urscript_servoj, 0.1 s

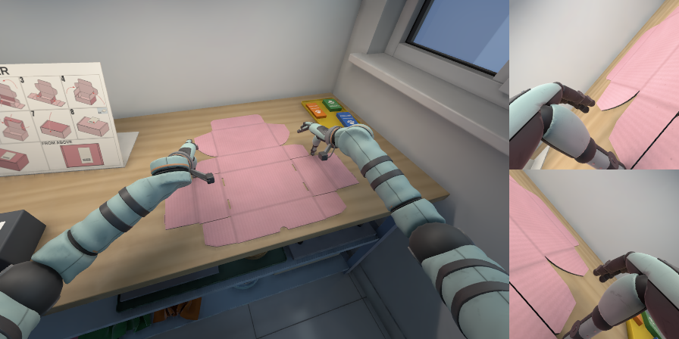R joints 55 38 -16 65 66 -45 0, 749 -273 830, 40 14 -91, 86 30 42, 81, tips 10 -7 104, 18 87 105, 3 87 105. L joints 58 31 -40 90 24 -75 78, 683 106 830, 42 -1 -91, -91 1 -42, 80, tips 11 5 105, 18 -87 105, 3 -87 105. Torso joints 168. Base. Head -7 33. Camera 200 -12 1283, 69 -10 -72, -12 -99 3
servoj([0.9607, 0.6699, -0.2813, 1.1269, 1.1501, -0.7853, 0.0010]) # right
rq_move(0) # right
set_thumb([0.010, -0.007, 0.104]) # right
set_index([0.018, 0.087, 0.105]) # right
set_middle([0.003, 0.087, 0.105]) # right
servoj([1.0065, 0.5399, -0.7008, 1.5680, 0.4113, -1.3106, 1.3682]) # left
rq_move(2) # left
set_thumb([0.011, 0.005, 0.105]) # left
set_index([0.018, -0.087, 0.105]) # left
set_middle([0.003, -0.087, 0.105]) # left
set_torso([0.168])
set_base([0.000, 0.000, 0.0000])
set_head([-0.1216, 0.5775])

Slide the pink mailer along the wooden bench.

servoj([0.8306, 0.7186, -0.2550, 1.3487, 1.0934, -0.8367, 0.1455]) # right
set_thumb([0.014, -0.010, 0.103]) # right
set_middle([0.003, 0.088, 0.105]) # right
servoj([0.9333, 0.5574, -0.7001, 1.7231, 0.4095, -1.4233, 1.4287]) # left
rq_move(0) # left
set_thumb([0.015, 0.010, 0.104]) # left
